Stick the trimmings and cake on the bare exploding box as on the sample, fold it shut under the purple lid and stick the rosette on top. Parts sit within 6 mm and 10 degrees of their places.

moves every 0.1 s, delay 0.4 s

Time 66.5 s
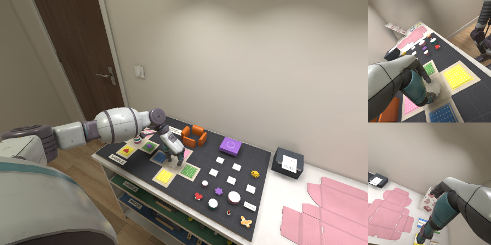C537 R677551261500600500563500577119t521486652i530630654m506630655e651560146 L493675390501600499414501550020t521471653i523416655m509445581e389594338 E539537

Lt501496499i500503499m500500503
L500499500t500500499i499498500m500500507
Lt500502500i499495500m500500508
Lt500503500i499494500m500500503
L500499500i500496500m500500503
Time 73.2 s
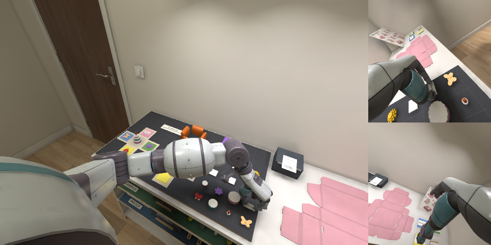C537 R677551261500600500563500577119t521486652i530630654m506630655e651560146 L574673332500600500414500551011t522464653i523420654m509446583e440625341 E539537

L473477530
L467481536
L465486539m500499499
L464490540
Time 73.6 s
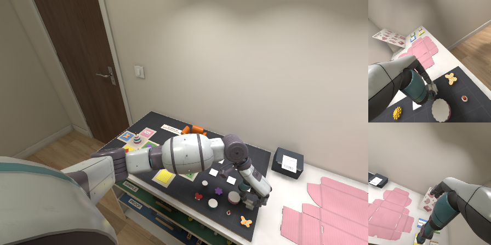C537 R677551261500600500563500577119t521486652i530630654m506630655e651560146 L570665336500600500414500551011t522464653i524420654m509445580e436621344 E539537

L463492540500500500500
L463494541
L463497540
L463500541
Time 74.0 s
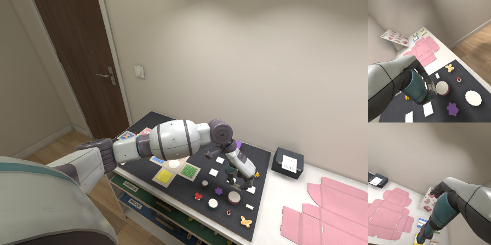C537 R677551261500600500563500577119t521486652i530630654m506630655e651560146 L557658351501600500414501551011t522464653i524420654m509444579e425613346 E539537

L464501541e481484501
L464502540
L464503540
L464506540
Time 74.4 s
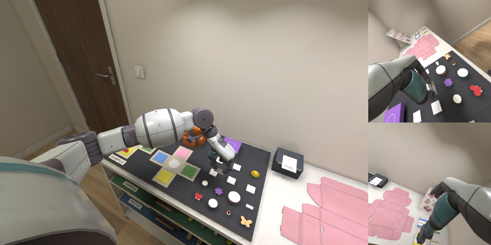C537 R677551261500600500563500577119t521486652i530630654m506630655e651560146 L543656366501600500414501550012t522464653i524420654m509444579e416607346 E539537

L464508541
L464512540
L465515538
L468519534
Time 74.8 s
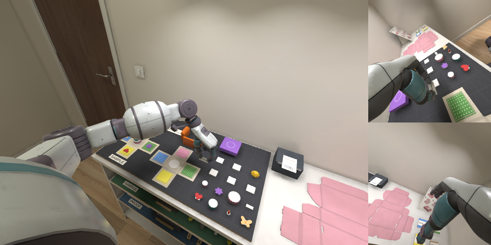C537 R677551261500600500563500577119t521486652i530630654m506630655e651560146 L528657383501600500414501550012t522464653i524420654m509444579e409602346 E539537

L475522528501499501500e502500501
L483523519
L491519510
L497513503
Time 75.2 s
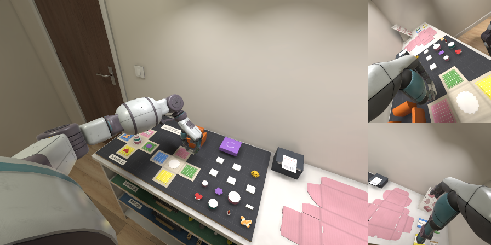C537 R677551261500600500563500577119t521486652i530630654m506630655e651560146 L513662400501600500414501551012t522464653i524420654m509444579e407600346 E539537

L500506501
hold
L500500500500500500500
hold
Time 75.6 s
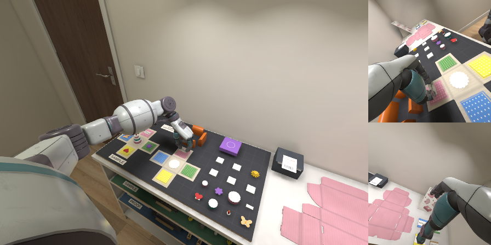C537 R677551261500600500563500577119t521486652i530630654m506630655e651560146 L505670409501600500413501550012t522464653i524420654m509444579e408601346 E539537

L499501500
L499503499500499500500
L498505499
L499505500
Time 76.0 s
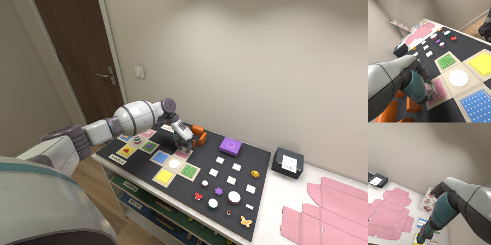C537 R677551261500600500563500577119t521486652i530630654m506630655e651560146 L505672409501600500413500550012t522464653i524420654m509444579e409602346 E539537

L500504500
L500503500
L500503500
hold
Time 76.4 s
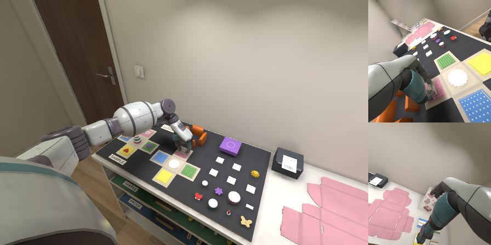C537 R677551261500600500563500577119t521486652i530630654m506630655e651560146 L505673409501600500413501549012t522464653i524420654m509444579e408602346 E539537

L500500500
hold
hold
L500499500t500493499i500506499m500500501
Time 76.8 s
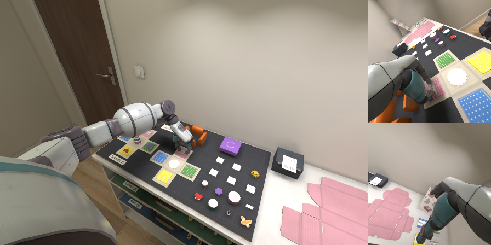C537 R677551261500600500563500577119t521486652i530630654m506630655e651560146 L505675409501600500413501549012t522464653i524420654m509444579e409603346 E539537

Lt500497500i500502500m500501506
L500498500t500502500i500498500m500500507
Lt500504500i500496500m500501507
hold
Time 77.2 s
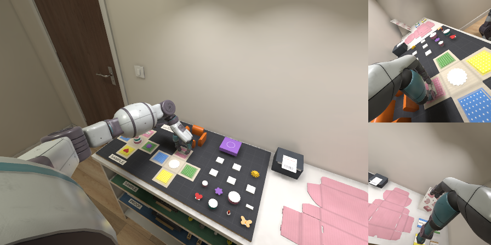C537 R677551261500600500563500577119t521486652i530630654m506630655e651560146 L505674409501600500413501549012t522464653i524420654m509444579e409603346 E539537

L500499500m499500503
L501498500m499500503
L503496499
L508497496m500500503
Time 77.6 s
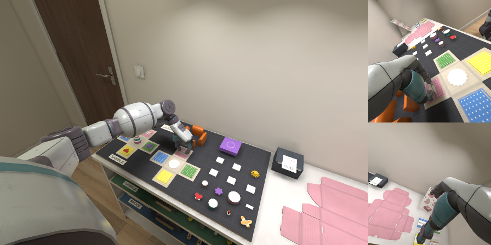C537 R677551261500600500563500577119t521486652i530630654m506630655e651560146 L505674409501600500413501549013t521465653i523418654m509445586e408603346 E539537

L511499493m500500503
L509504494
L504507497
L501506499m500500501
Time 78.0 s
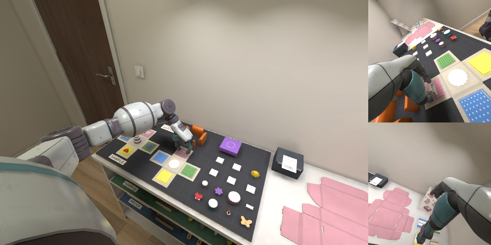C537 R677551261500600500563500577119t521486652i530630654m506630655e651560146 L505673409501600500413501549016t521467653i523416654m508445590e409603346 E539537

hold
hold
hold
L500498500
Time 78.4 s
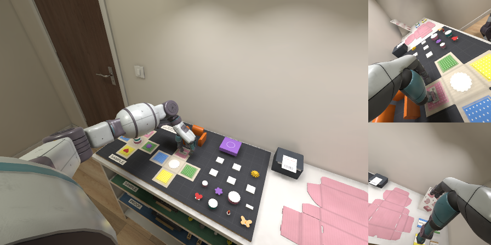C537 R677551261500600500563500577119t521486652i530630654m506630655e651560146 L508674407501600500413500549016t521467653i523416654m508446592e409604346 E539537

L500495500
L500491501
L500489501
L500492500
hold
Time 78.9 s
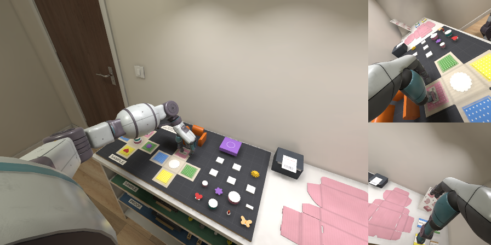C537 R677551261500600500563500577119t521486652i530630654m506630655e651560146 L508674407500600500413500549017t521467653i523416654m508446593e410604346 E539537

hold
hold
hold
Lt500505501i499494502
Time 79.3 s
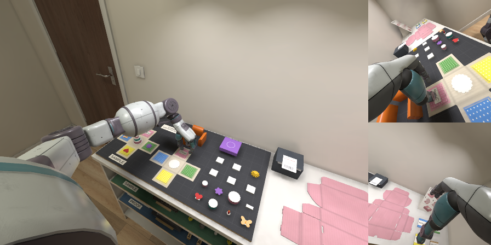C537 R677550261500600500563500577119t521486652i530630654m506630655e651560146 L509670407501600500413500549017t521468653i523416654m508446593e409602346 E539537

Lt500519503i498479503
Lt500531502i498469501
Lt500535498i499464496
Lt500526496i500476495
Lt500516497
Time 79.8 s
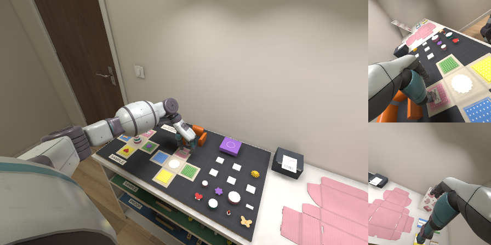C537 R677551261500600500563500577119t521486652i530630654m506630655e651560146 L508670407501600500413501549022t521470654i523411656m508446593e409602346 E539537

Lt500508498
hold
hold
hold
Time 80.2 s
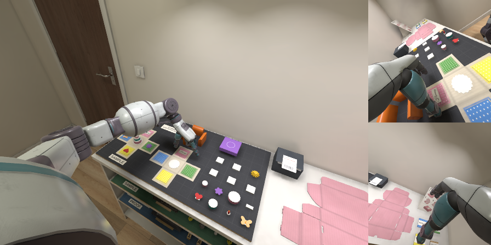C537 R677551261500600500563500577119t521486652i530630654m506630655e651560146 L508670407501600500413501549079t521508653i521374654m508446593e409602346 E539537

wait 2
L500499499t500497501i500501500
L501496497500499500500t500491501i500504500
L504492494500498500500t500488501i500506500
L507490489500497500500t500488501i500506499
L511490484500496500500t500489500i500503498
L513492480500495500500t500489500i500502498e490495498
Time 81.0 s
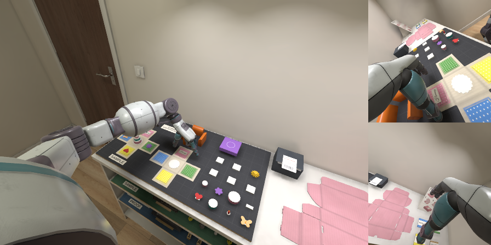C537 R677551261500600500563500577119t521486652i530630654m506630655e651560146 L509670407501600500413501549082t521513652i521377655m508446593e409602346 E539537

L514494478500495500500t501490499i500503499e490495497
L514496478500494500500t501490495i500507500
L515497477499494499500t502489487i500510495
L515498477499494499500t502489483i501510490
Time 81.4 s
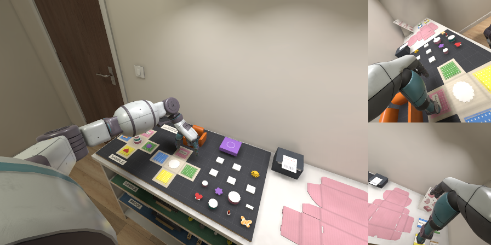C537 R677551261500600500563500577119t521486652i530630654m506630655e651560146 L511667403501600500411500545061t521498653i522388656m508446593e406601345 E539537

L515498477500494499500t501493486i502509485
L515499477500494500500t500494492i502508485
L514500477500495500500t500493497i502509491
L515500478500495499500i501504496
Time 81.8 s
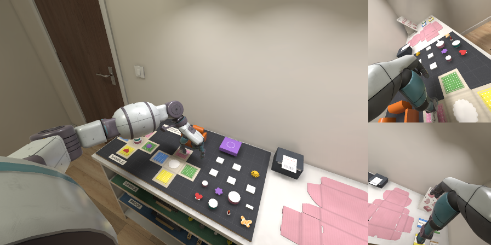C537 R677551262500600500563500577119t521486652i530630654m506630655e651560146 L517665393500600500407500538042t523483648i522396654m508446593e403600344 E539537

L515500478500494499500t500499500i500503499
L515501477500494500500i500503500
L514502477500494500500t501500500
L514502477500494499500i500501500
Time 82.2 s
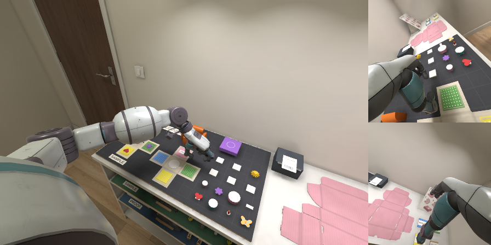C537 R677551262500600500563500577119t521486652i530630654m506630655e651560146 L523664384500600500404500530026t524474633i524409636m508446593e401601342 E539537

L515503478500494499500t501495499i501504499m500500497e501504499
L515504478500495500500t499500500i500501500m501500500
L515505478499495500500t499500500i500499500m500500501
L514505478499494500500
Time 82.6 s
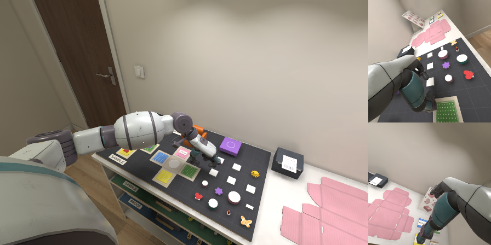C537 R677551262500600500563500577119t521486652i530630654m506630655e651560146 L530664374500600500402500521022t524472633i525413635m508446593e400602341 E539537

L514507478500494500500i500499500
L514508478501495499500
L513510479500495499500
L512512482500495500500
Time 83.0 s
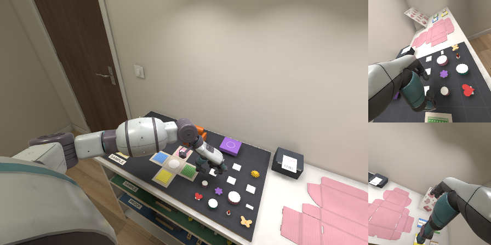C537 R677550261500600500563500577119t521486652i530630654m506630655e651560146 L536665364500600500401500513020t524470633i525414635m509446593e401605340 E539537

L510514485500496500500
L507514490
L503513495500499500500
L501511499
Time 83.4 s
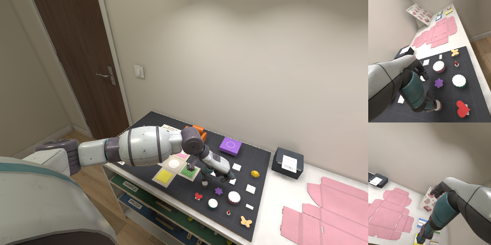C537 R677550261500600500563500577119t521486652i530630654m506630655e651560146 L541669355501600500400501505021t524470633i525413635m508446593e403610338 E539537

L500510499
L500507500
L500505500
hold
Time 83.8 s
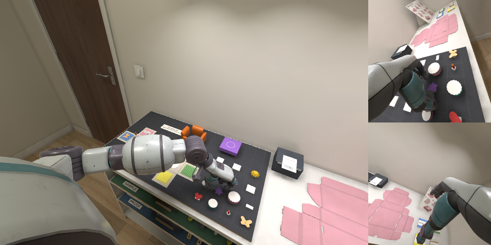C537 R677550261500600500563500577119t521486652i530630654m506630655e651560146 L544675351501600500400501501021t524470633i525413635m508446593e406615336 E539537

hold
hold
L499501501t500499500i500502500
Lt500495500i500505500
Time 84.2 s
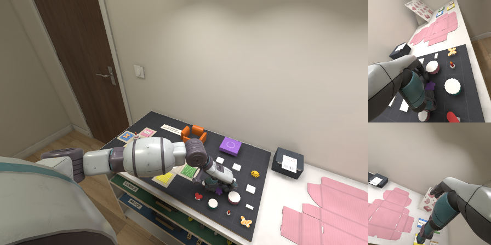C537 R677550261500600500563500577119t521486652i530630654m506630655e651560146 L544678351500600500400500501021t524470633i525413635m508446593e406616335 E539537

L499501500
Li500505500
Lt500503500i500505500
L500500500i500505500
Lt500501499i500501499m500500499
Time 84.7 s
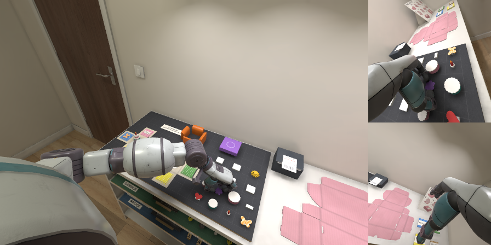C537 R677550261500600500563500577119t521486652i530630654m506630655e651560146 L544678351500600500400500501018t524469633i525415635m508446593e406616335 E539537

Lt501497499i501502498m500500497
Lt501495499i501504498m500501496
Lt501495499m500500496
Li500505499m500500496
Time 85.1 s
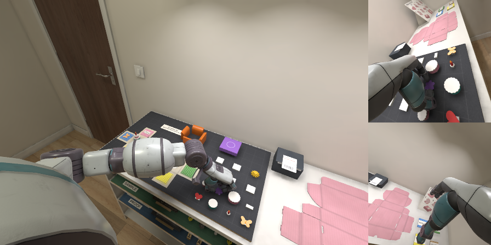C537 R677550261500600500563500577119t521486652i530630654m506630655e651560146 L544678351501600500400501501016t524469633i526420636m508446593e406616335 E539537

L500499500m500500496
L500498500t500496499i501506498m500500496
L500496501m500500496
L499493502
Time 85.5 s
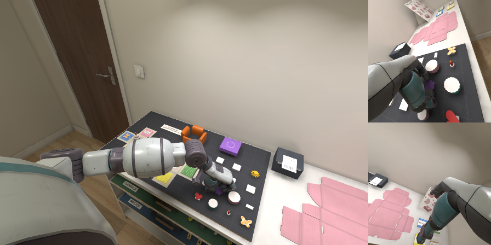C537 R677550261500600500563500577119t521486652i530630654m506630655e651560146 L544678351501600500400501501014t525467633i526420635m508446589e406616335 E539537

L497491503501501500500m500500496
L490488508500505500500
L483487514500508500500
L475488523500511500500t499496498m500499498
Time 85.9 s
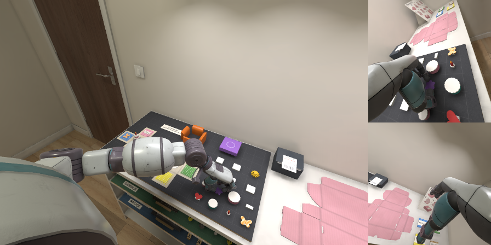C537 R677550261500600500563500577119t521486652i530630654m506630655e651560146 L544677351501600500400501501013t525466634i526420636m508446583e405615335 E539537

L469491528500514500500
L466494531499516500500
L465498531499516500500
L465503531499516501500
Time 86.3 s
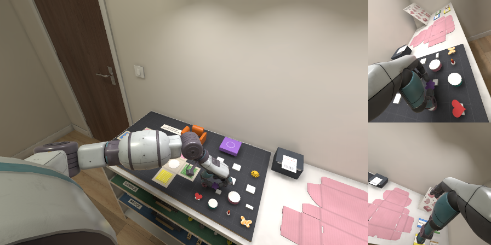C537 R677550261500600500563500577119t521486652i530630654m506630655e651560146 L539672355501600501400501509013t525466634i526420636m508446580e402610337 E539537

L467505530500516501500
L471509526500514501500
L477512521500511501500
L485513514500507501500
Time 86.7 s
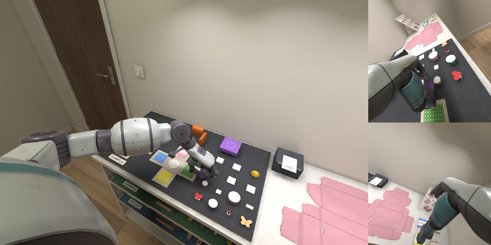C537 R677550261500600500563500577119t521486652i530630654m506630655e651560146 L525670368501600500405501531014t524466634i526420636m508445579e397601340 E539537

L492512507500504501500
L497507503
hold
L500500500
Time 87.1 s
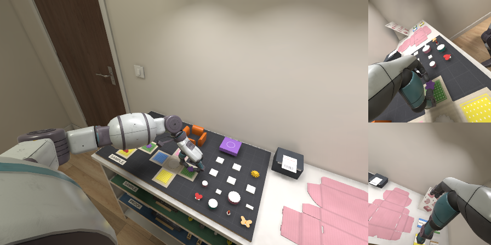C537 R677550261500600500563500577119t521486652i530630654m506630655e651560146 L514674378501600500412501548014t524466634i526420636m508445579e396599340 E539537

L500501499500500500500
L500500500
L500500501
L500503500500501500500
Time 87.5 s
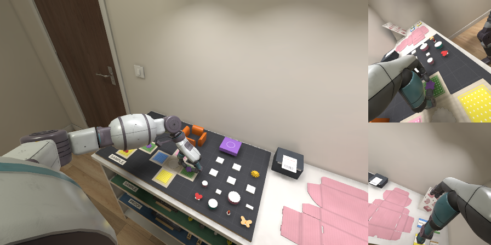C537 R677550261500600500563500577119t521486652i530630654m506630655e651560146 L512677379500600500413500550014t524466634i526420636m508445579e397601340 E539537

L501506499500502500500
L501506500
L501505500
L500504500
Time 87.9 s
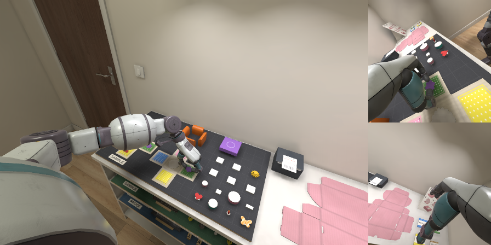C537 R677550261500600500563500577119t521486652i530630654m506630655e651560146 L512677380501600500413500550014t524466634i526420636m508445579e397601340 E539537

L500504500
L500502500
hold
hold
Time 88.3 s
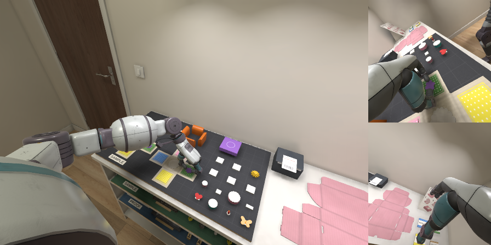C537 R677550261500600500563500577119t521486652i530630654m506630655e651560146 L513679379501600500414500552014t524466634i526420636m508445579e398602340 E539537

hold
L500501500t500498499i500503499
L500500500t500500501i500501500
L500499500t500501500i500499500
hold
Lt500502500i500498500
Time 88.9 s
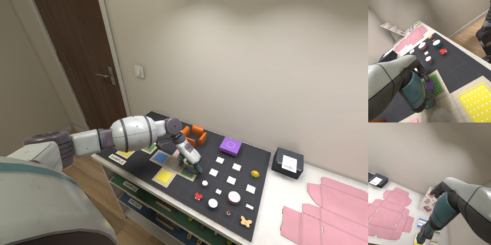C537 R677550261500600500563500577119t521486652i530630654m506630655e651560146 L513680379501600500414500552014t524466634i526420636m508445579e398602340 E539537

L500499500t500504500i499495500m500501506
L501497499t500503500m500502509
L504495498t500501499m500501510
L509496495m500500507
L512499493m500499505
L510504494i500500499
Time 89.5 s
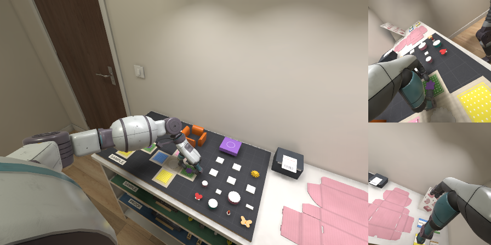C537 R677550261500600500563500577119t521486652i530630654m506630655e651560146 L513679379501600500414500551019t524470634i526416636m508446582e398602340 E539537

L505507497
L501506499m500500501
hold
Lt500500501
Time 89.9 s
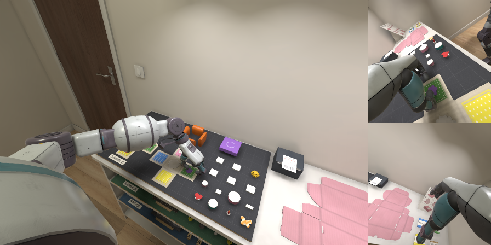C537 R677550261500600500563500577119t521486652i530630654m506630655e651560146 L516678377501600500414501552019t524470633i525414636m508446592e399603340 E539537

hold
hold
L500499500
L500494499500501500500t501500501
L500487496500503500500
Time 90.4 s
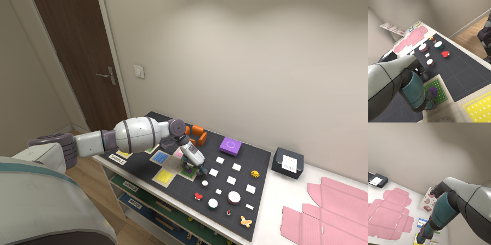C537 R677550261500600500563500577119t521486652i530630654m506630655e651560146 L517679377500600500414500551019t524469633i525414635m508446593e401604340 E539537

L501481491500506500500e498490504
L502481483500511500500
L503484478500515500500
L504490473499517500500
L504493473499518500500
